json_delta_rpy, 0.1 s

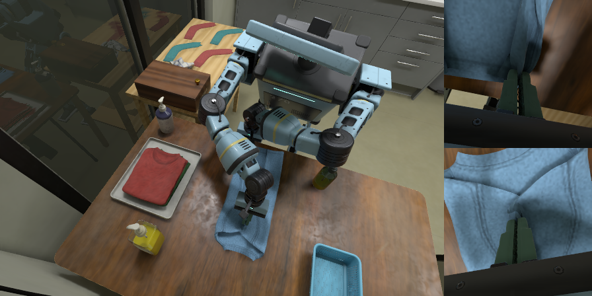R 648 14 36, 33 4 -94, 13 -99 0, 2. L 316 -113 32, 0 -1 -100, 13 -99 1, 4. Base. Camera 924 11 871, -53 -22 -82, -43 90 4

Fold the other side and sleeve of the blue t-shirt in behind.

{"right": {"position": {"x": 0.3, "y": 1.1, "z": -2.2}, "grip": 0.00}, "left": {"position": {"x": 0.0, "y": 0.0, "z": -2.0}, "grip": 0.05}}
